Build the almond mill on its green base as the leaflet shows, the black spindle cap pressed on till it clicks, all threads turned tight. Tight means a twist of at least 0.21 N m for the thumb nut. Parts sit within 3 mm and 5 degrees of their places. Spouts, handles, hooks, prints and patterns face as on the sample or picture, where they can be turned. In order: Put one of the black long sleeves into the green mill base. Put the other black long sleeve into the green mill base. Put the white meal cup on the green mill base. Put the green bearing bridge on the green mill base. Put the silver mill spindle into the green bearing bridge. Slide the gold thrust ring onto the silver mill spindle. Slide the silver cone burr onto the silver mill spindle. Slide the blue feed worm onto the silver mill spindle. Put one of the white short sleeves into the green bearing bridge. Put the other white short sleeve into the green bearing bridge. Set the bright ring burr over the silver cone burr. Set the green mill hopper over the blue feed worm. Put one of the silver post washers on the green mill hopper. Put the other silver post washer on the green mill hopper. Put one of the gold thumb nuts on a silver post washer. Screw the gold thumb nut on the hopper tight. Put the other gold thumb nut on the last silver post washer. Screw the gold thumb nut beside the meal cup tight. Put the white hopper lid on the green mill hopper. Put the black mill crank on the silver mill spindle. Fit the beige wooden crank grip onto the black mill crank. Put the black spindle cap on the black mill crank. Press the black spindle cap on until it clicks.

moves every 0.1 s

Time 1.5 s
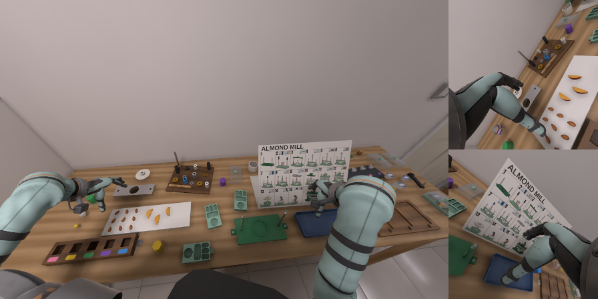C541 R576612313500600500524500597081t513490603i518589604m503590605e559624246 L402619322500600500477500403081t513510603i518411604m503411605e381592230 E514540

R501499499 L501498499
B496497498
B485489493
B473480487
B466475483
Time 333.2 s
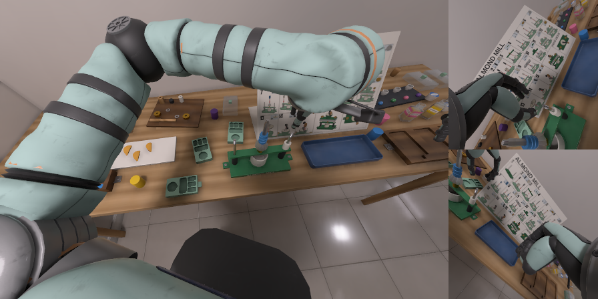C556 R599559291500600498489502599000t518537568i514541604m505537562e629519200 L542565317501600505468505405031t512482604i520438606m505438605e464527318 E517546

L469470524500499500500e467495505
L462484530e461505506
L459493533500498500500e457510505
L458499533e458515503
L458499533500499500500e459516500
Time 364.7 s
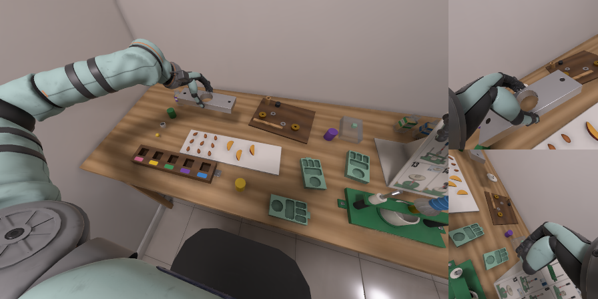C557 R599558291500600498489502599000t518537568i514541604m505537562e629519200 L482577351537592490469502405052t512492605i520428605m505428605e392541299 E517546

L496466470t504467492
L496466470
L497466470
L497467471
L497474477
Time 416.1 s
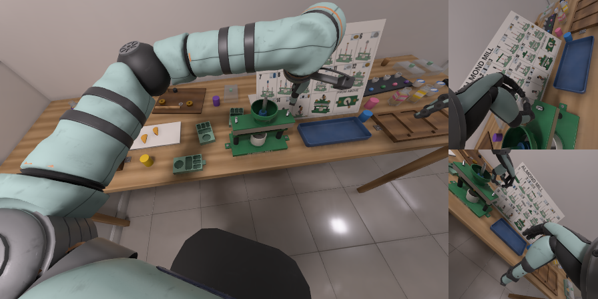C557 R598556291500600500489500599081t513490603i520588604m505589605e629519200 L547570336500600500457500410008t515475591i515448592m505462553e462536320 E517546

hold
hold
hold
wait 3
L498498500
L497498500
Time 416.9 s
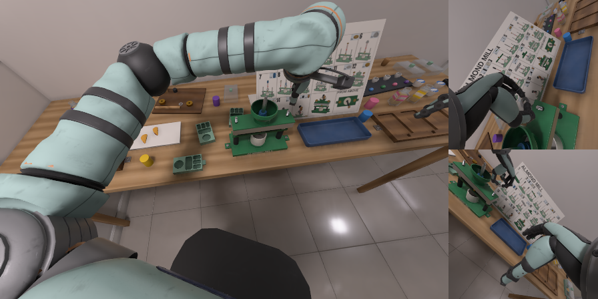C557 R598556291500600500489500599081t513490603i520588604m505589605e629519200 L547570336500600500456500410008t515476591i515449592m505462553e462536320 E517546

hold
hold
hold
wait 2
L500508498
L501517497
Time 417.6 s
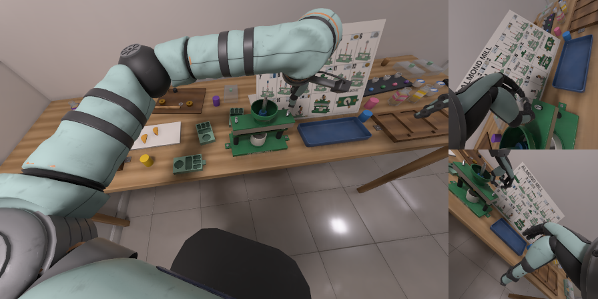C557 R598556291500600500489500599081t513490603i520588604m505589605e629519200 L547573336500600500456500410008t515476591i515449592m505462553e462537320 E517546

L500518498
L499516500
L499508499
hold
L498498499
hold
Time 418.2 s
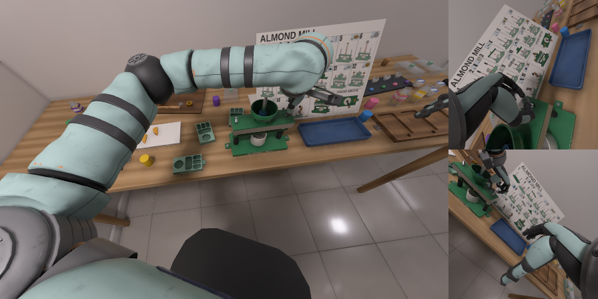C557 R598556291500600500489500599081t513490603i520588604m505589605e629519200 L547579336500600500456500410008t515476591i515449592m505462553e462541320 E517546

hold
L499499500
L498501500
hold
L498500499
L498500499
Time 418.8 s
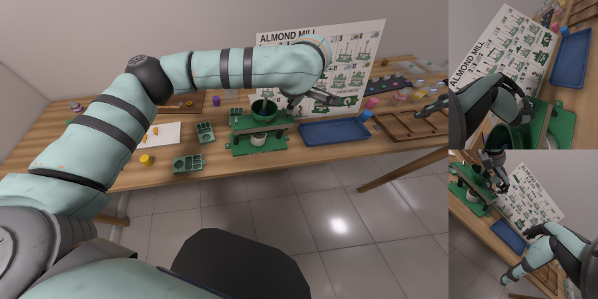C557 R598556291500600500489500599081t513490603i520588604m505589605e629519200 L547580336500600500456500410008t515476591i515449592m505462553e461542320 E517546

L498500500
L499500500
hold
hold
L500500499
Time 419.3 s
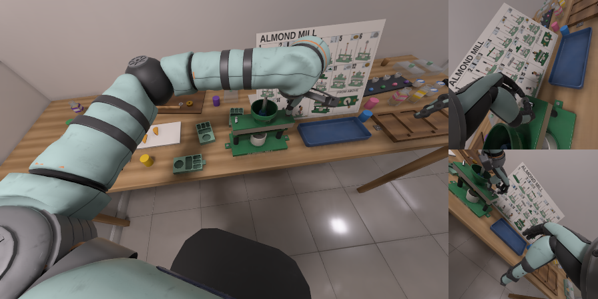C557 R598556292500600500489500599081t513490603i520588604m505589605e629519201 L547580336500600500456500410008t515476591i515449591m505462553e462542320 E517546

hold
L499500499
L498499498
L498499499
L498501499
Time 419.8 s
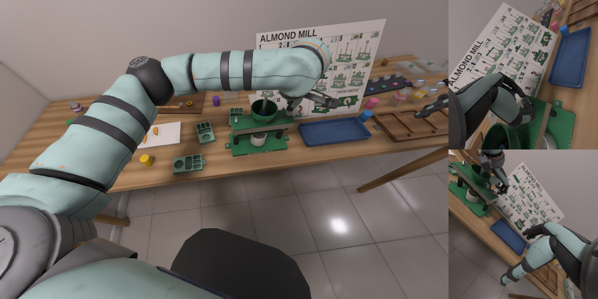C557 R598556291500600500489500599081t513490603i520588604m505589605e629519200 L547581336500600500456500410008t515476591i515449591m505462553e462542320 E517546

L498503499
L499502500
hold
hold
hold
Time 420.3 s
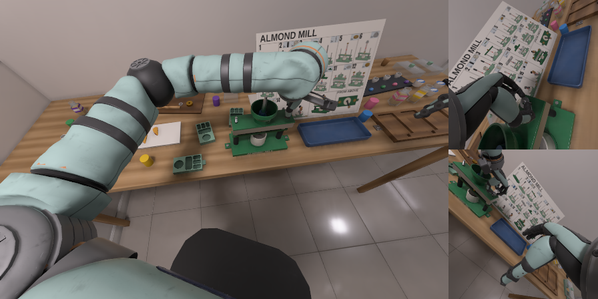C557 R598556291500600500489500599081t513490603i520588604m505589605e629519200 L547582336500600500456500410008t515476591i515449591m505462553e462543320 E517546

hold
hold
L499502499t500490496i502509496m500500501
L499505499t500484493i503514492
L498506499t501481490i504517489
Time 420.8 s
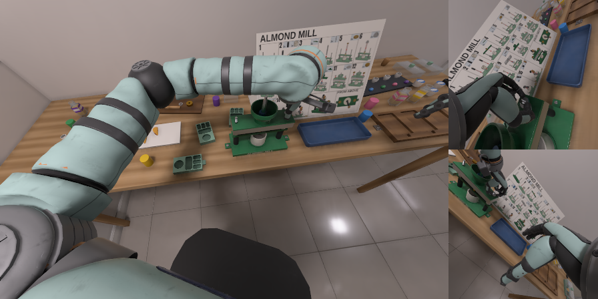C557 R598556291500600500489500599081t513490603i520588604m505589605e629519200 L547584336500600500456500410007t515476591i515449591m505462554e462544320 E517546

L498504499t501485493i502513493
L499502500t501495498i501505498
Lt500501500i499499500
Lt501502500i498498500
Lt500503500i499497500
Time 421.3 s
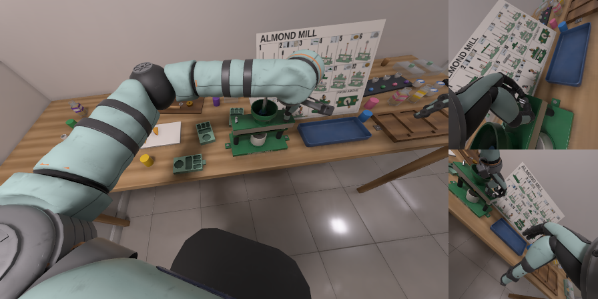C557 R598556292500600500489500599081t513490603i520588604m505589605e629519201 L547585336500600500456500410009t515477591i515448591m505462554e462545320 E517546

L498499499501499500500t500503500i499496500
L498498499t500506501i499493500m500500501
Lt499506501i498493500m500501504
Lt499505500i499495500m500501506
Lm500501506
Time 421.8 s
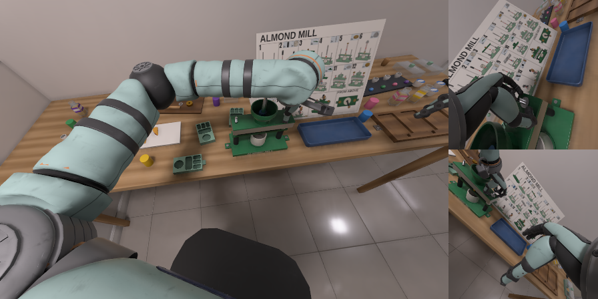C557 R598556291500600500489500599081t513490603i520588604m505589605e629519200 L547585336500600501457500410019t514483591i514440591m505463558e462545320 E517546

Lt499502499m500500504
Lt500498499m500501503
Lt500497500m500500503
Lm500500503
Lm500499504
hold
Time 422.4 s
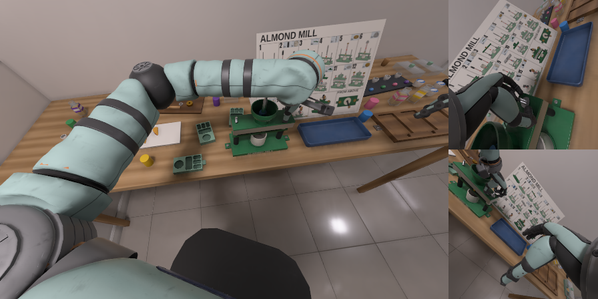C557 R598556291500600500489500599081t513490603i520588604m505589605e629519200 L547585336500600501457501410017t514481591i514440591m505463562e462545320 E517546

hold
Lm499500501
hold
Lm499501500
Lm500500499
Lm500501499
Lm500500498
hold
hold
Lm501501499
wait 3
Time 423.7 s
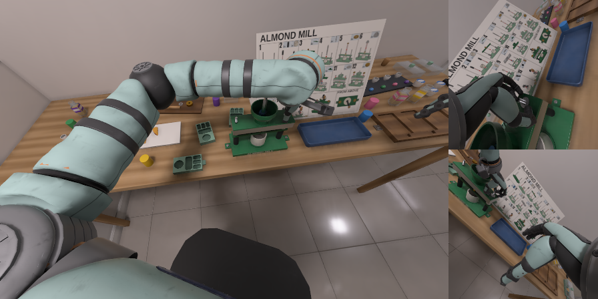C557 R598556291500600500489500599081t513490603i520588604m505589605e629519200 L547585336500600500457500410017t514481591i514440591m505463562e462545320 E517546

Lm500500499
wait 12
Lm499500500
hold
L499494499
L499485499m500500501
L499473499
L498463499m501500500
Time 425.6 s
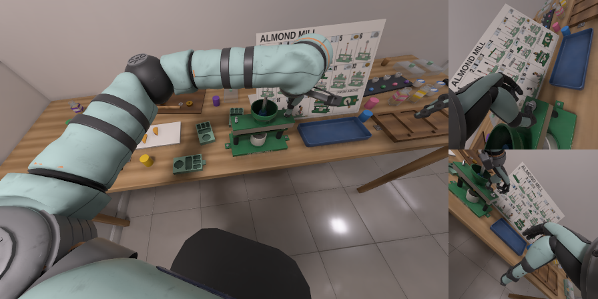C557 R598556291500600500489500599081t513490603i520588604m505589605e629519200 L547577336500600501457501410017t514481591i514440591m505463563e462541320 E517546

L496455500
L493450503500499500500
L484455508500496500500t500501500i500499500
L470467514500491500500
L460480520500488500500
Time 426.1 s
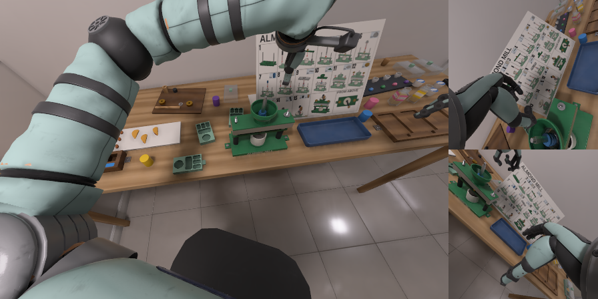C557 R598556292500600500489500599081t513490603i520588604m505589605e629519201 L538556341500600501465501406018t514481591i514439591m505463562e457527319 E517546

L455491523500488500500
L453497524500487500500e468503502
L453499524499486500500e469502500
L453499524500486500500e470500498
L453498524500487501500
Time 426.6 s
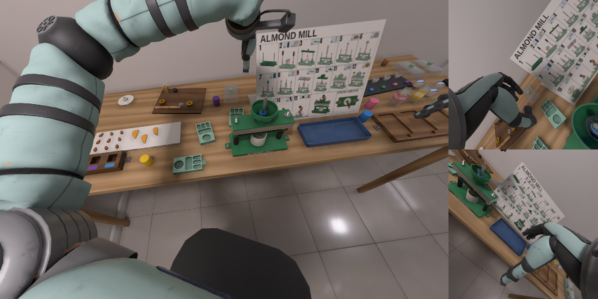C557 R598556292500600500489500599081t513490603i520588604m505589605e629519200 L512555355501600500490500400018t514482591i514439591m505463562e438526319 E517546

L453499523500487501500
L453499524500486500500
L453499524500486500500
L454499524500487501500
L454499524500487501500
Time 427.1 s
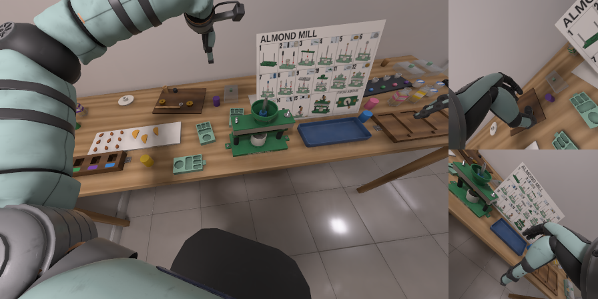C557 R598556292500600500489500599081t513490603i520588604m505589605e629519200 L487555369500600500516500401018t514482591i514439591m505463562e424526316 E517546

L453498524500486500500
L454498523500487500500
L454499523501487501500
L454500523501486501500
L454500523500486500500
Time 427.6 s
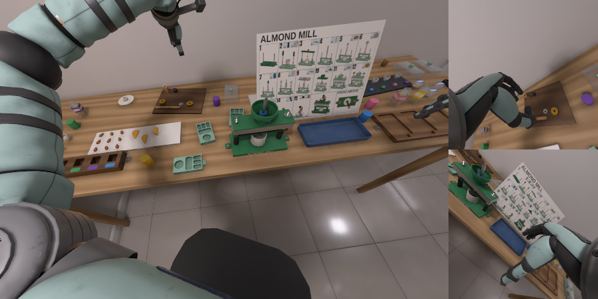C557 R598556292500600500489500599081t513490603i520588604m505589605e629519200 L461555382500600499541499409018t514482591i514439591m505463562e415527313 E517546

L456507522500488500500
L461520520501489500500
L472532514501492500500
L485542507501496501500
L494548502501498501500
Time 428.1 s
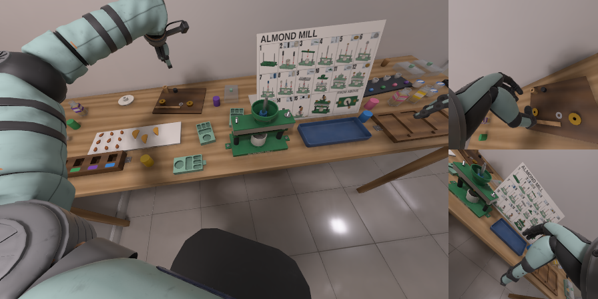C557 R598556292500600500489500599081t513490603i520588604m505589605e629519200 L446572391500600500555500416018t514482591i514439591m505463562e412533312 E517546

L499550499
L500549498
L500547499
L500540499
L500528498
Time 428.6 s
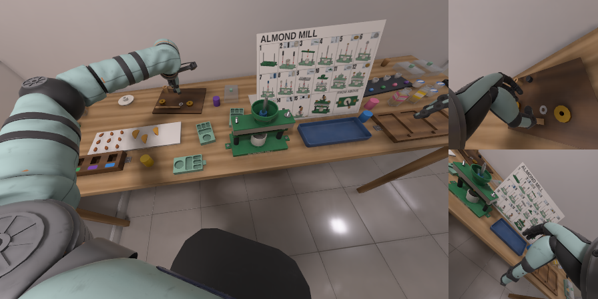C557 R598556291500600500489500599081t513490603i520588604m505589605e629519200 L446598391500600500555500416018t514482591i514439591m505463562e411545312 E517546

L500516498
L500506499
hold
hold
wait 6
L500498498
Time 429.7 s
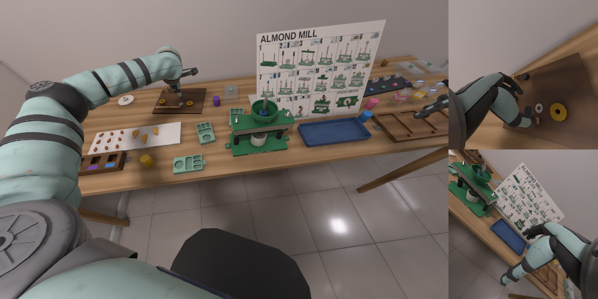C557 R598556292500600500489500599081t513490603i520588604m505589605e629519200 L446601391500600500555500416018t514482591i514439591m505463562e411547313 E517546

hold
hold
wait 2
L500500499
L499509499
L498518499
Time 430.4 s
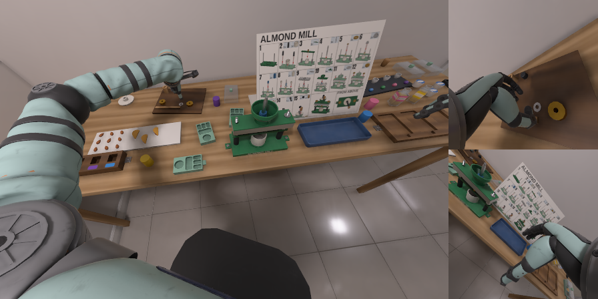C557 R598556292500600500489500599081t513490603i520588604m505589605e629519200 L446604391500600500555500416018t514482591i514439591m505463562e411548313 E517546

L498522498
L498522498
L499516499
L500510499
L500506499
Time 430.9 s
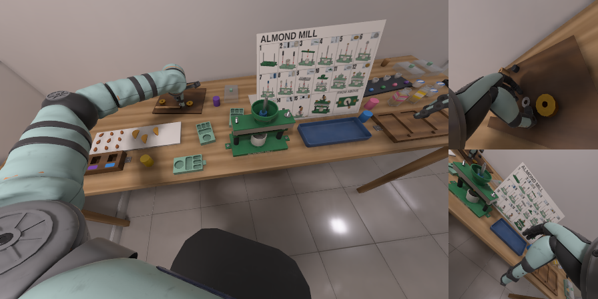C557 R598556292500600500489500599081t513490603i520588604m505589605e629519200 L445614390500600500555500416018t514482591i514439591m505463562e412553313 E517546

L499504499
L499502499
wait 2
Lt500497500i500502501
Lt501495500i501504501
hold
